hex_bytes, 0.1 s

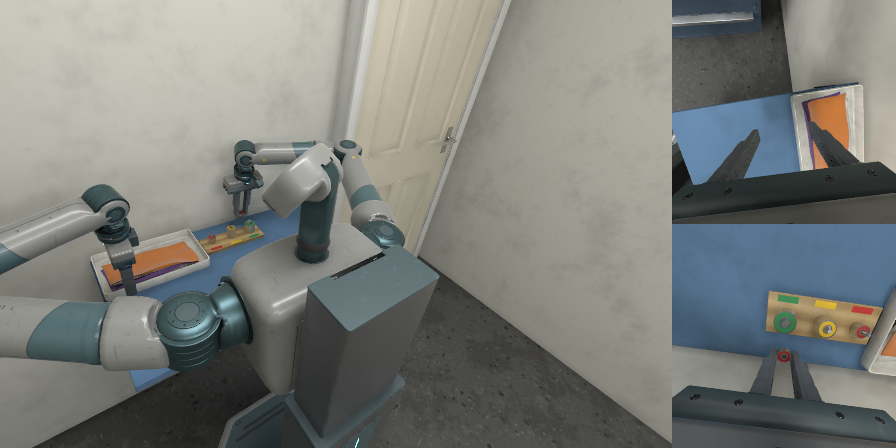R -259 750 1082, -11 98 14, -78 0 -63, 25. L -463 709 654, -11 99 13, -62 -17 76, 90. Base. Camera 1620, 8 57 82, 99 -14 0

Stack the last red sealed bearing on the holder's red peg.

8468BD7D4800800800D9E8008008008008008004BC800800800
